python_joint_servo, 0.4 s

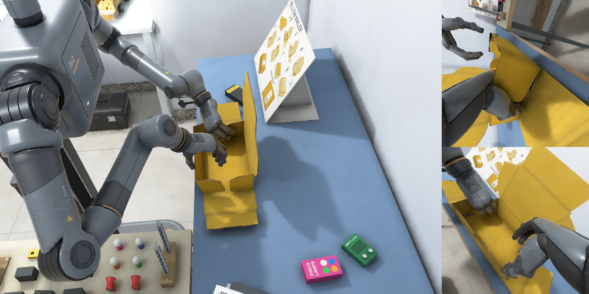R joints 10 51 -61 137 1 -69 57, 382 -62 114, 0 3 -100, 93 37 1, 58, tips 17 9 123, 27 84 125, 6 84 124, -16 84 121. L joints -6 47 -40 118 40 -28 -65, 458 130 22, 64 -2 -77, 2 100 -1, 0, tips 17 -39 123, 24 -54 124, 6 -51 124, -13 -50 120. Torso joints 759. Base. Camera 456 -792 932, -2 69 -72, 100 -5 -8
right.servo_j([0.171, 0.884, -1.061, 2.386, 0.026, -1.208, 1.001])
right.gripper.move(0.058)
right.move_thumb(0.017, 0.009, 0.123)
right.move_index(0.027, 0.084, 0.125)
right.move_middle(0.006, 0.084, 0.124)
right.move_ring(-0.016, 0.084, 0.121)
left.servo_j([-0.101, 0.820, -0.690, 2.055, 0.698, -0.497, -1.140])
left.gripper.move(0.000)
left.move_thumb(0.017, -0.039, 0.123)
left.move_index(0.024, -0.054, 0.124)
left.move_middle(0.006, -0.051, 0.124)
left.move_ring(-0.013, -0.050, 0.120)
torso.move(0.759)
base.move(0.000, 0.000, 0.000)

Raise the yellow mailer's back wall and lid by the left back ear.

right.servo_j([0.199, 1.121, -0.973, 2.405, 0.276, -0.848, 0.763])
left.servo_j([-0.090, 0.818, -0.696, 2.034, 0.713, -0.499, -1.142])
left.move_thumb(0.022, -0.059, 0.115)
left.move_index(0.023, -0.043, 0.120)
left.move_middle(0.006, -0.044, 0.121)
left.move_ring(-0.013, -0.048, 0.119)
